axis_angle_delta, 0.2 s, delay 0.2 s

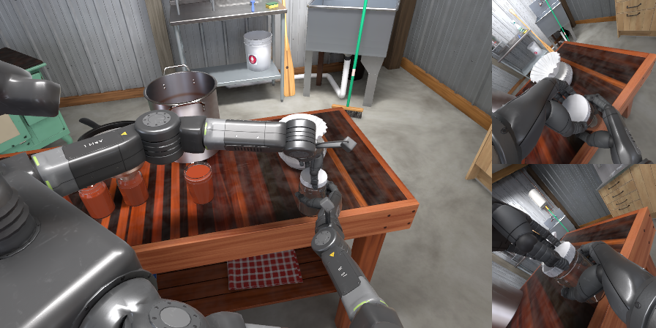R 602 -124 74, 38 90 -21, 92 -39 1, 67, tips 15 6 124, 21 88 125, 5 89 126, -12 90 122, -27 89 109. L 600 -136 132, 4 -11 -99, -94 -34 0, 62, tips 17 -10 125, 21 -86 126, 3 -88 125, -13 -83 122, -28 -83 109. Camera -33 -400 736, 60 48 -64, 58 -81 -6

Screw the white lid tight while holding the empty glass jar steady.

right position: -0.1 0.0 -0.2; rotation: -0.71 0.20 0.68 0.1; gripper: 5.2; thumb: -0.1 4.9 -1.3; index: -0.2 -2.6 -0.3; middle: 0.0 -1.4 -0.2; ring: 0.0 -0.8 0.0; little: -0.1 0.0 0.0
left position: -0.2 0.1 -0.1; rotation: -0.01 0.00 -1.00 30.9; gripper: 4.7; thumb: -0.1 -3.8 -0.9; index: -0.1 2.2 -0.3; middle: 0.1 1.5 -0.2; ring: 0.1 0.5 0.0; little: 0.0 0.0 0.0
